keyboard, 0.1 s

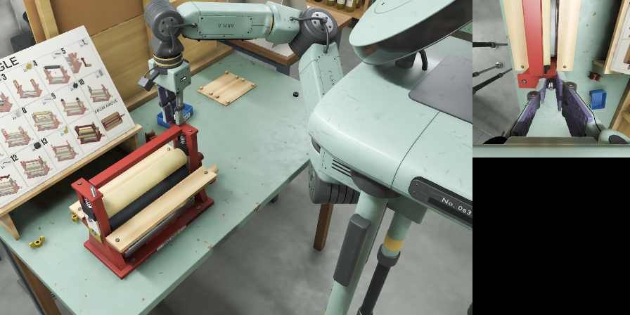R -148 665 883, 1 100 0, -76 1 65, 17. Base. Camera 928, 0 67 74, 100 0 0

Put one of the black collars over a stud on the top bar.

> z13
